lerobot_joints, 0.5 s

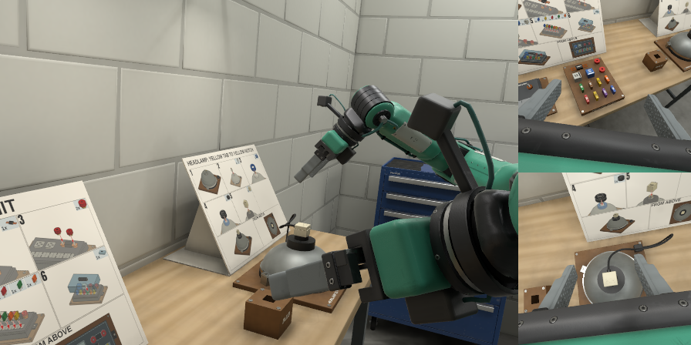R joints 78 88 -52 130 -106 90 56, 489 -458 262, 59 -18 -79, -30 -95 0, 75. L joints 43 47 -5 143 -101 87 18, 453 191 288, 60 -62 -51, -74 -67 -6, 110. Torso joints 608. Base. Camera 487 578 446, 10 -98 -18, -99 -12 8
{"right_j1.pos": 78.5, "right_j2.pos": 87.7, "right_j3.pos": -52.4, "right_j4.pos": 129.6, "right_j5.pos": -106.3, "right_j6.pos": 89.6, "right_j7.pos": 56.1, "right_grip.pos": 69, "left_j1.pos": 43.4, "left_j2.pos": 47.4, "left_j3.pos": -5.3, "left_j4.pos": 142.7, "left_j5.pos": -100.9, "left_j6.pos": 87.1, "left_j7.pos": 17.6, "left_grip.pos": 100, "t1.pos": 608.1, "forward.pos": 0.0, "left.pos": 0.0, "turn_left.pos": 0.0}

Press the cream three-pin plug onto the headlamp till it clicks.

{"done": true}
